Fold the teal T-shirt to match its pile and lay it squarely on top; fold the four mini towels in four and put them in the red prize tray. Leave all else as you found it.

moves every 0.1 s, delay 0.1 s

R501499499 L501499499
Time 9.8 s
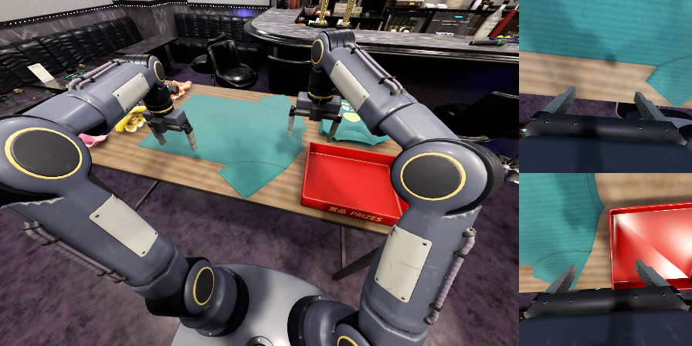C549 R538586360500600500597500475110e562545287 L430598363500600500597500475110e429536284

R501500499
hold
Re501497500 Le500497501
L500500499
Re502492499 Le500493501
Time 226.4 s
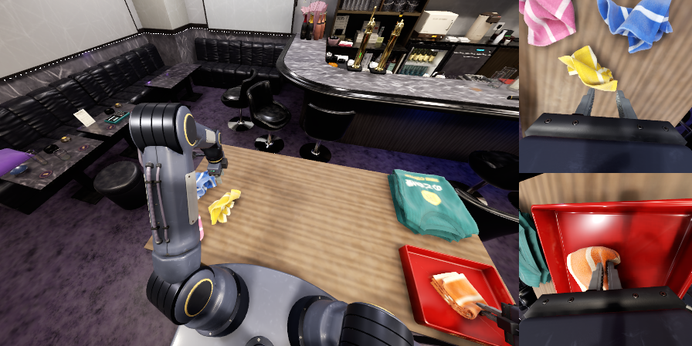C549 R698697258508587549490550414008e625625197 L453659376500600500506500600040e455548317

R504499499
hold
hold
hold
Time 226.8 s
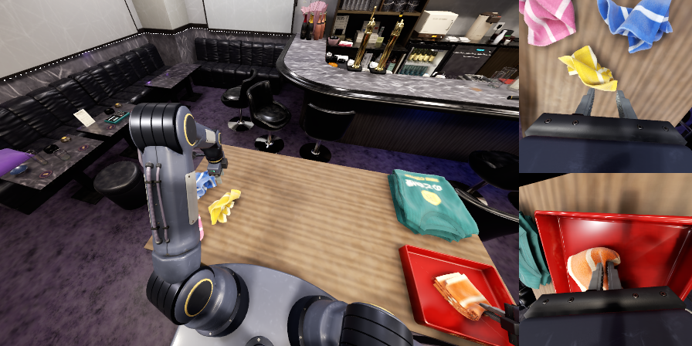C549 R700697258509586550491550414008e626626198 L453659376500600500506500600040e455548317

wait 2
R499497499500500499512
R499496499500500499522
R499496497
R498496495
R498496494
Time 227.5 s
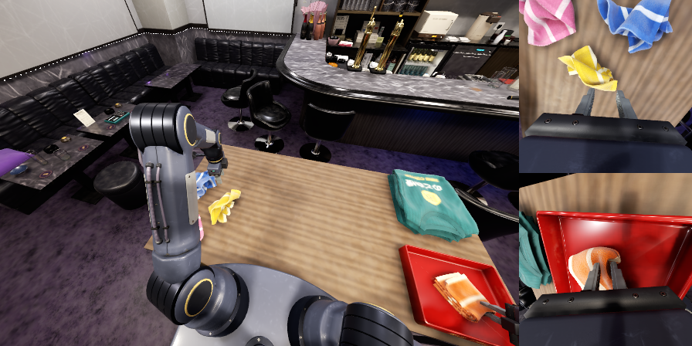C549 R700696258509586549491550414026e625625197 L453659376500600500506500600040e455548317

R497496494
R497495493
R496492490
R496487488
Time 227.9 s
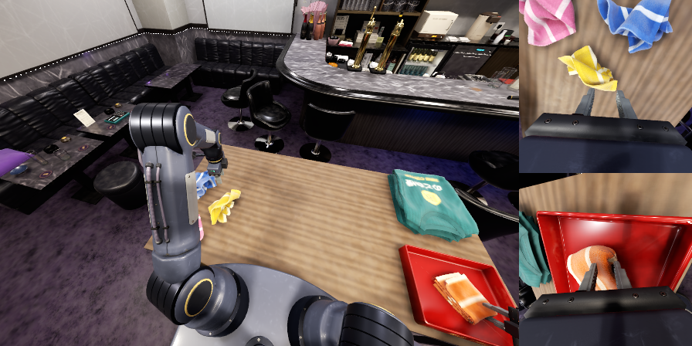C549 R699694255509586549491550414030e624624195 L453659376500600500506500600040e454548317

R496484488
R497480490
R497477493
R498473496
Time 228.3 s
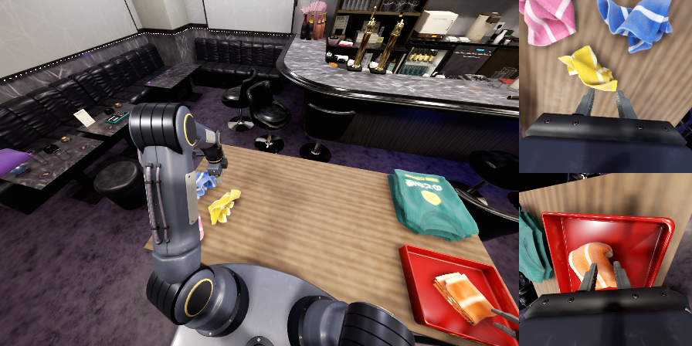C549 R698689251510586549491550414030e622621192 L453659376500600500506500600040e454548317

R499470498
R499473499
R499479500
R499488500
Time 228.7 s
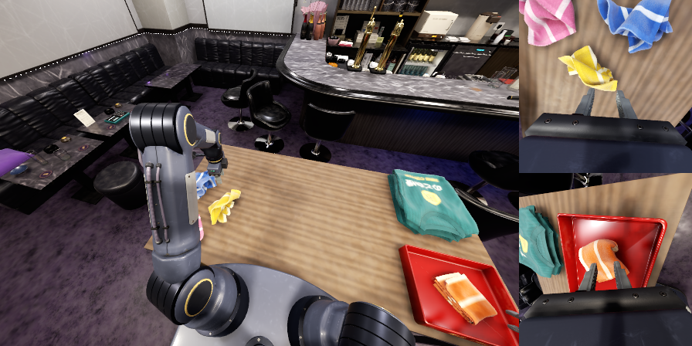C549 R698678250509586549491550414030e621615190 L453659376500600500506500600040e455548317

hold
R498499499
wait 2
R497499502498498499500
R495499505496496498500
